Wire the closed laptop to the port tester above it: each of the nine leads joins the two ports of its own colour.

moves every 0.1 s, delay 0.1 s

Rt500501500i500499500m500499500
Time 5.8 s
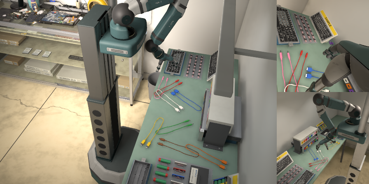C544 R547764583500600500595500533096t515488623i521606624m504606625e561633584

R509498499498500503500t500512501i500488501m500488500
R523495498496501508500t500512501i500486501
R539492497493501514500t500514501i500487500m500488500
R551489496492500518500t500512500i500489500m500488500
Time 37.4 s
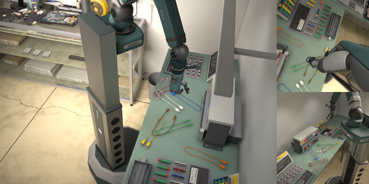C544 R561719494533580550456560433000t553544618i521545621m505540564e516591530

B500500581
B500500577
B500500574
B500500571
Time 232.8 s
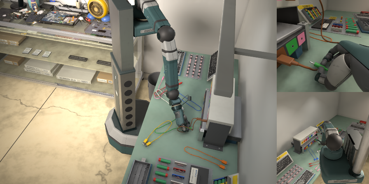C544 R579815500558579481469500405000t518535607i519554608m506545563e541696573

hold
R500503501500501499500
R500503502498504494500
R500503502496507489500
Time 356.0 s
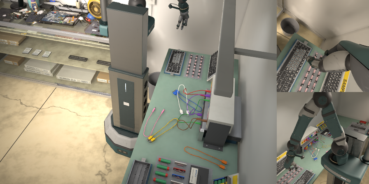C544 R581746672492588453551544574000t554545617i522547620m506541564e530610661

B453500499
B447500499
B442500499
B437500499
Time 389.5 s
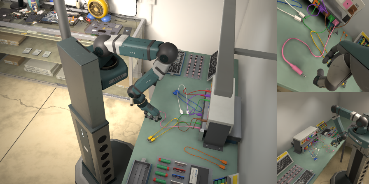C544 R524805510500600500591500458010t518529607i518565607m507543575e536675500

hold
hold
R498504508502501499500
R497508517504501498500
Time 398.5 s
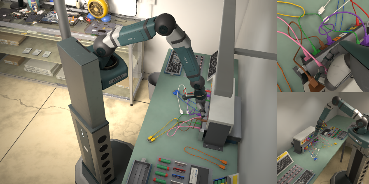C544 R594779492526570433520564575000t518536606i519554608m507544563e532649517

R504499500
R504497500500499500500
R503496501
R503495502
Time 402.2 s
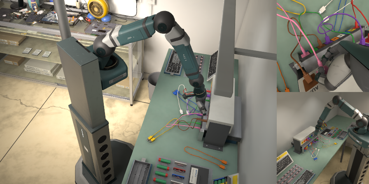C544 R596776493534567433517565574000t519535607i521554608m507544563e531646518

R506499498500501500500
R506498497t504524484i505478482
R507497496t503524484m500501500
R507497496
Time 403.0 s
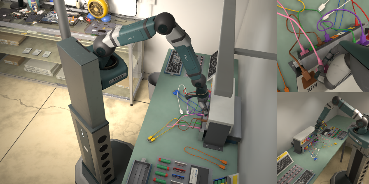C544 R598776492533567433516566574000t521537606i519556609m507545563e532648518

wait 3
R504498498t500512493i503487492
R502498499t500499500i500499500
R500499499t500498500i500502500
R498499501t500496500i500504500
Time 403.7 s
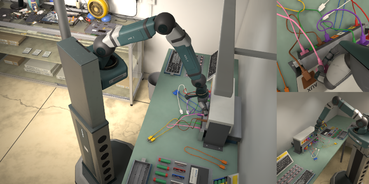C544 R598776492533567433517565574000t521536606i518557609m507545563e532648518

R496499504500500500500t499491500i499509499m500500502
R494497507500499500500t498492500i499509499m500498507
R491493509500498500500t497497500i499504499m500498508
R489488512m500499507
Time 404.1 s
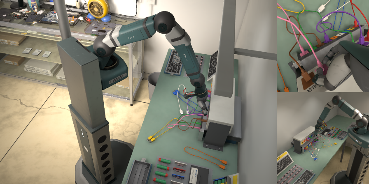C544 R596775494534566434516566574011t519528606i517566608m507543569e530645519

R485480514500499501500
R480474517501499502500i500499500m499500503
R474476526503501505500
R469483535505503509500m500500501
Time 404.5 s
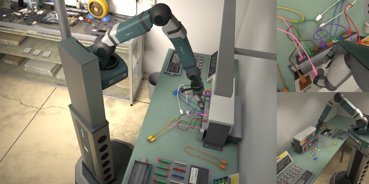C544 R589766501534568435514565575010t518529606i517565608m506543574e524634524

R466489542506505513500
R464493545506506515500
R464495546505506516500
R465498547503505516500
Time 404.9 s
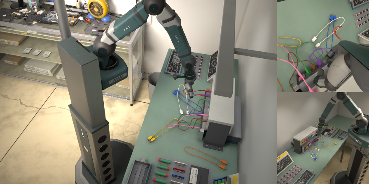C544 R571762520514578439507560579009t518529606i517565608m506543574e519628532

R473510548501502513500
R484524548500498510500
R497537542500494506500
R506546534500493502500
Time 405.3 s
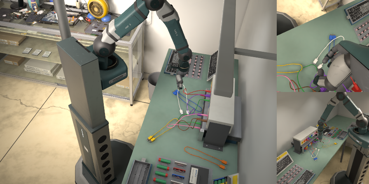C544 R563768538503580440498560580009t518529606i517565608m506543574e524634543

R511553522500495500500
R513555512500497500500
R513548504
R510537500500500499500
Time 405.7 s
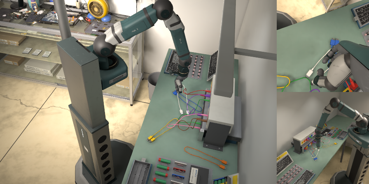C544 R567790546505580440491560579009t518529606i517565608m506543574e535653549

R506521498
hold
hold
hold
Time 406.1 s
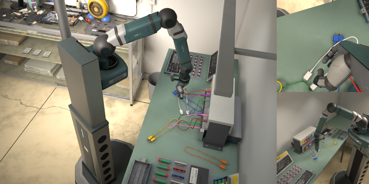C544 R570798546506580440492560579009t518529606i517565608m506543574e537658549

Rt509509507i503490503m499497490
Rt509514506
Rt509516504i503490502
Rt507518500i501490501
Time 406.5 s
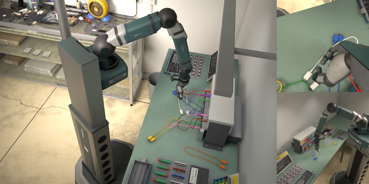C544 R570798546506580440492560579000t526539612i520556611m506541565e537658549

Rt506512501i500490501
Rt505507501i499490500
Rt504504502i499490500
Rt503501502i499491499
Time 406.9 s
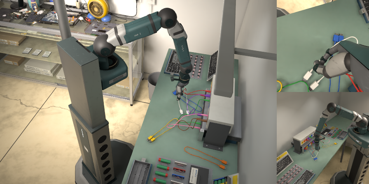C544 R570798546506580440492560579000t534550616i520546614m506540564e537658549

Rt503499502i500495501
Rt503498502i500499503
Rt503498502i501502504
Rt503498502i500503504
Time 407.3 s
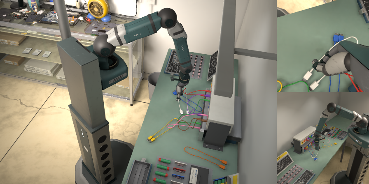C544 R570798546506580440492560579000t538548618i520542617m506540564e537658549

Rt493499502
Rt504498501
hold
hold
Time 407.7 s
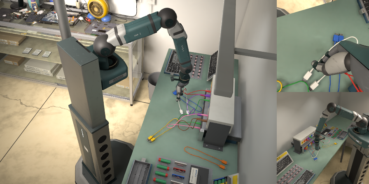C544 R570798546506580440492560579000t541546621i520545620m505540564e537658549

Rt507499499
Rt507500498
Rt508500498
Rt507500497
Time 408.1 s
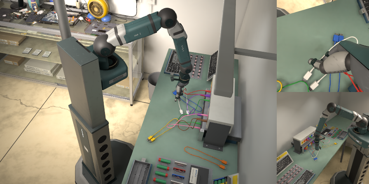C544 R570798546506580440492560579000t548545619i520545620m505540564e537658549

Rt505500498
hold
hold
R508501495500502500500
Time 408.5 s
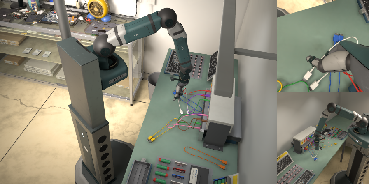C544 R570798546506580440492560579000t554545617i520545620m506540564e537658549

R517502490500504500500
R525503485500506500500
R530504483500506500500
R530508481500506500500
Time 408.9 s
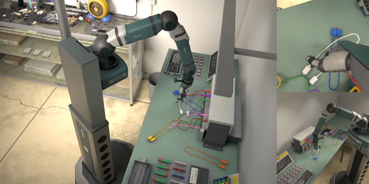C544 R578799541502580440497560580000t555545617i520545620m505540564e540663544

R527511480500506500500t500501500
R518519483500505500500
R509525487500503499500
R503523494
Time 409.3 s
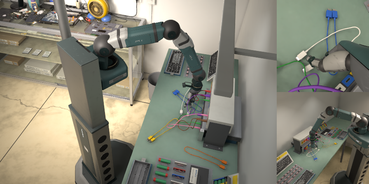C544 R587807533497580440504560580000t555546617i520545620m505540564e543674539

R501517498
R500512500500500500500t500499500
R500508500
Ri500502500
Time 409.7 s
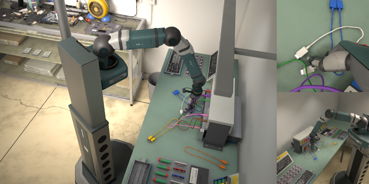C544 R588812533497580440504560580000t555546617i520543619m505540564e544679539

Ri501506502
Rt500501500i502507503
Ri502510505
hold
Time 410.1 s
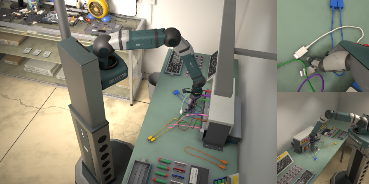C544 R588812533497580440504560580000t555546617i521544618m505540564e544679539

Rt500499500i501509504
R499502499i500508504
Ri499506503
Ri499505503
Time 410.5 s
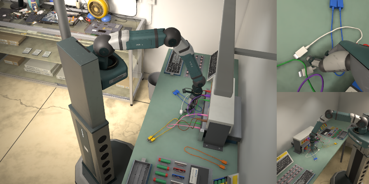C544 R588812533497580440504560580000t555545617i520545618m505540564e544679539

Ri499504503
Rt500501500i500503502
Ri501503502
hold
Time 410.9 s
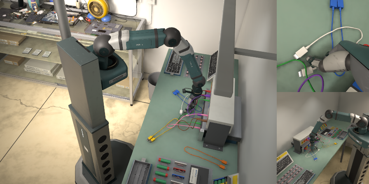C544 R588812533497580440504560580000t555545617i520544619m505540564e544679539

Rt500499500i501504503
Rt500499500i501504503
Ri502506503
Rt500501500i502507503
Ri501507502
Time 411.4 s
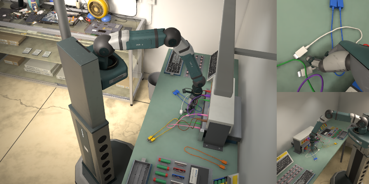C544 R588812533497580440504560580000t555545617i521544619m505540564e544679539

Ri500507502
Rt500499500
R499501501t500499500i499507503
R499497501t500500499i499508504
R499492501t500501500i499508505
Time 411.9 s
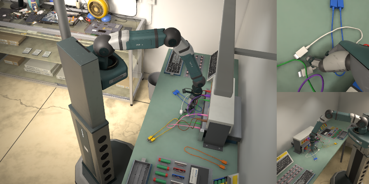C544 R587812533497580440504560580000t555545616i520548621m505540564e544678539

R495486501i500506504
R489481503500499500500i501500501
R484478506i501495498
R479478509500498500500i501494497
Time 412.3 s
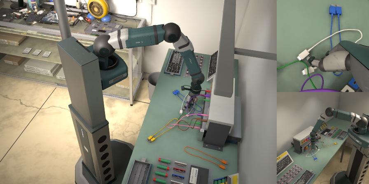C544 R582803535498580440503560580000t555546617i521548622m505540564e542669540

R474481513500496500500
R472484516500495501500
R474488516500496501500i500499499
R480492513500496500500
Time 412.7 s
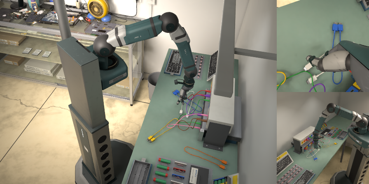C544 R572798540501580440498560580000t555546617i521546620m505540564e538658544

R489496507
hold
R500500500
hold
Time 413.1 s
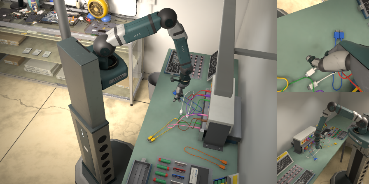C544 R569797542503580440497560580000t555546617i521545620m505540564e537656546

R501500499500501500500
R504504494500505500500
R508510488500510501500t500499500
R513516483500515501500
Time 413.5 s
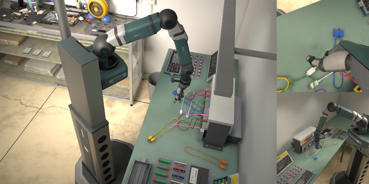C544 R572799539496580440504560580000t555546617i521545620m505540564e539659544

R515519481500517500500
R513522485500513499500
R510523491500506499500
R506520496500502500500t500501500
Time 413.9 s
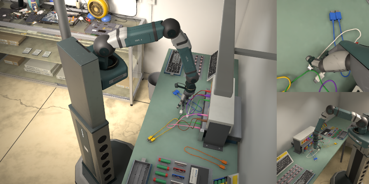C544 R576808534487580441517560578000t555545617i521545620m505540564e542669539

R502515499
R500510500
R500506500t500499500
R499504500
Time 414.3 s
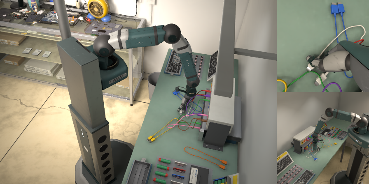C544 R577813533486580441517560578000t555545617i521545620m505540564e543674539

hold
Ri499500500
Rt500501500i499501501
Rt487506501
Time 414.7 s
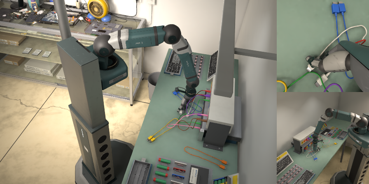C544 R577813533487580441517560578000t555545617i520545619m505540564e543674539

Rt486506502
Rt487505501i501501500
Rt487506501
Rt487505501
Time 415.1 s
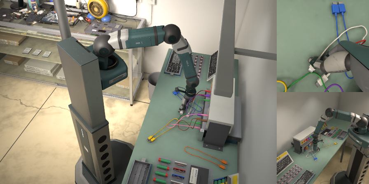C544 R577813533487580441517560578000t548547618i520546620m505540564e543674539

Ri501499499
Rt487506500i501498499
Ri500498499
Rt489506500
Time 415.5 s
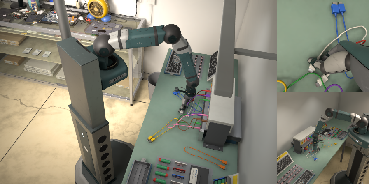C544 R577813533487580441517560578000t548546618i521546619m505540564e543674539

hold
hold
R501498502
R501494505500498500500
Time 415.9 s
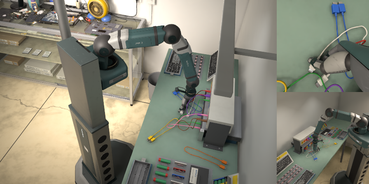C544 R577812534487580441517560578000t548546618i521546619m505540564e543674539

R500491508500491500500
R500488510500483500500
R502486511500477499500
R502485510500473500500
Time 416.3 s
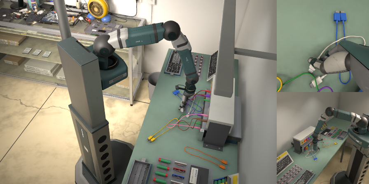C544 R577808537500580440500560580000t548546618i521546619m505540564e542669542

R503486508500471500500
R505488506500471500500
R508489503500471500500
R509489501500471501500
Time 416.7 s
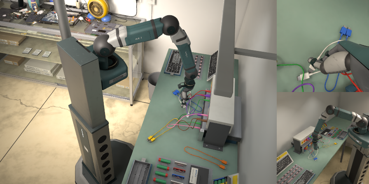C544 R581802540529580447462560570000t548546618i521546619m505540564e540664545

R511490499500472500500
R512491498500472500500
R513491497500471500500
R514491497500471500500
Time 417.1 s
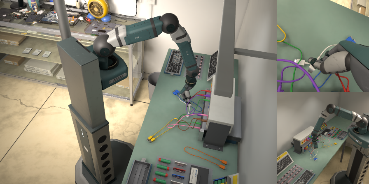C544 R586798540546580461439560552000t548546618i521546619m505540564e540662544

R516494496500474500500
R517498495500479500500
R515503496500488500500
R510506497
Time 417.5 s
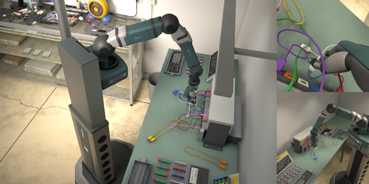C544 R594797539555580477426560531000t548546618i521546619m505540564e540663542

R505504499
R502501500
R500500500
hold
hold
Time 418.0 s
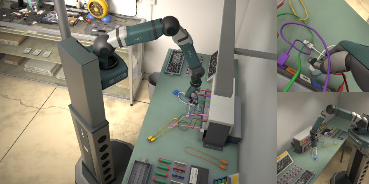C544 R595798539555580476426560531000t548546618i521546619m505540564e541665542

R502500499
R504500498
R507499497500499500500
R509499497
R507500498
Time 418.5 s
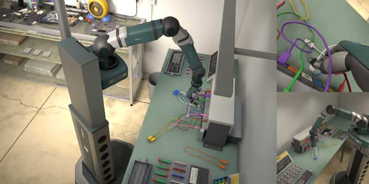C544 R598798538556580477426560531000t548546618i521546619m505540564e541666541

R505500499
R504500499
R504500499
R505499499
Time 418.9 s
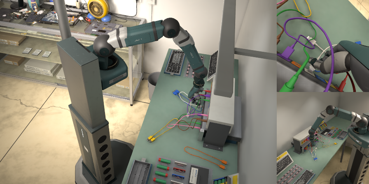C544 R599798537555580477426560531000t548546618i521546620m505540564e542667541

R506499499
R506500498
R507500498
R507500498
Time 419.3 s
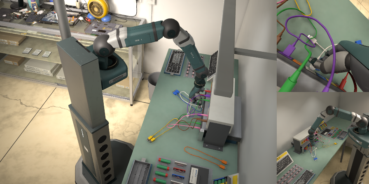C544 R601798537555580477426560531000t548548617i521548620m505540564e542668541

R508500497
R509500497
R509501497
R509501497
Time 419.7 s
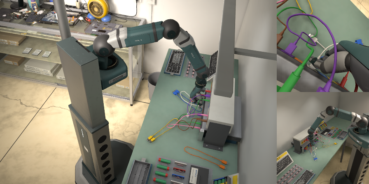C544 R602798537555580477426560531000t548549617i521549621m505540564e542669540

R510500497
R510500497
hold
hold
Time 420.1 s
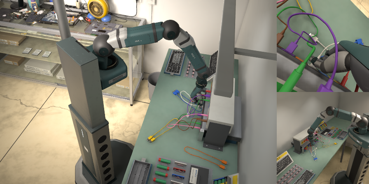C544 R603798537555580476426560531000t548550617i521550621m505540564e542669540

R506501499
R503501500t494501502
R501501501t494501501
R499500502i500495498
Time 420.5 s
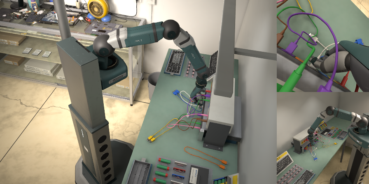C544 R602798537555580477426560531000t549549617i521549621m505540564e542669540

R499500502t493503500i500498499
hold
hold
Rt503494502i500499500
Ri500499500
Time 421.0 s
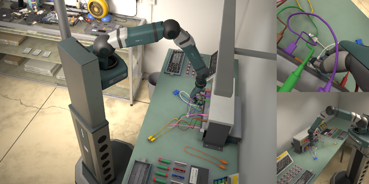C544 R602798537556580477426560531000t550547617i521548620m505540564e542668541

Rt504494501
Rt505495500
Ri500501500
Rt504499499
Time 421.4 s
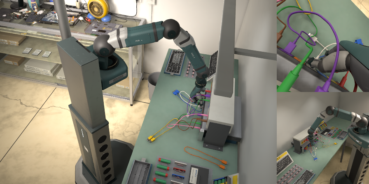C544 R602798537556580477426560531000t556540618i521548621m505540564e542668541

R500500499t504500498
Rt504501498
Rt504501498
hold
